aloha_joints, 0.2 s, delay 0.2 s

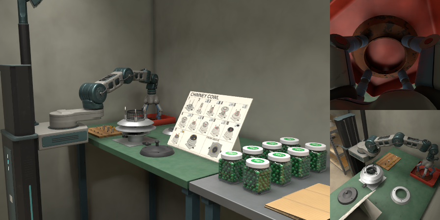R joints 7 -25 64 40 0 76 95, 736 146 40, 0 0 -100, 23 -97 0, 99, tips 0 -59 157, 59 0 158, 0 59 157, -59 0 158. Torso joints 581. Base. Camera -610 -1707 437, 61 78 -15, 78 -62 -1
[0.117, -0.431, 1.117, 0.698, 0.001, 1.328, 1.653, 0.62, 0.000, -0.059, 0.157, 0.059, 0.000, 0.158, 0.000, 0.059, 0.157, -0.059, 0.000, 0.158, 0.581, 0.000, 0.000, 0.000]

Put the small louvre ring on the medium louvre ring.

[0.115, -0.427, 1.114, 0.695, 0.001, 1.335, 1.652, 0.72, 0.000, -0.067, 0.157, 0.067, 0.000, 0.158, 0.000, 0.068, 0.157, -0.067, 0.000, 0.157, 0.581, 0.000, 0.000, 0.000]
